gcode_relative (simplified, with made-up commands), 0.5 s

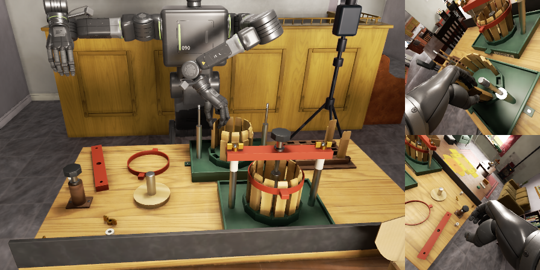R 412 -436 376, 0 0 -100, 97 25 0, 30, tips 15 24 124, 21 69 125, 4 69 125, -12 70 122, -28 72 109. L 391 56 151, -1 1 -100, -49 -87 -1, 20, tips 15 -29 125, 24 -64 126, 6 -64 126, -10 -39 64, -21 -39 58. Base. Camera 1473 -76 674, -88 7 -46, 7 100 0

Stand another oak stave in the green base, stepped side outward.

T1 G91 G1 X0.0 Y0.0 Z0.0 A0.0 B0.0 C0.0 S29.9
T2 G91 G1 X-1.4 Y27.0 Z61.8 A0.6 B0.5 C-3.3 S20.0
T2 M100 (ring) 0.1 -1.4 1.8
